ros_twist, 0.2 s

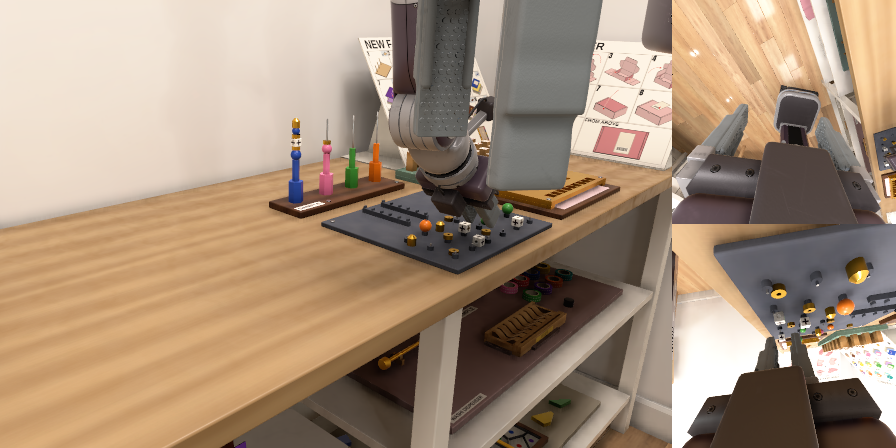R 252 -289 48, -56 -49 -66, 66 -75 0, 21. L 470 198 254, 0 0 -100, 0 -100 0, 94. Base. Camera 576 457 303, -15 -93 -33, -99 15 3

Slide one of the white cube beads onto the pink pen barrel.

right_twist: {linear: {x: -0.005, y: -0.001, z: -0.052}, angular: {x: 0.14, y: -0.13, z: -0.01}}
right_gripper: {position: 0.021}
left_twist: {linear: {x: 0.000, y: 0.000, z: 0.000}, angular: {x: 0.00, y: 0.00, z: 0.00}}
left_gripper: {position: 0.094}
cmd_vel: {linear: {x: 0.000, y: 0.000}, angular: {z: 0.00}}
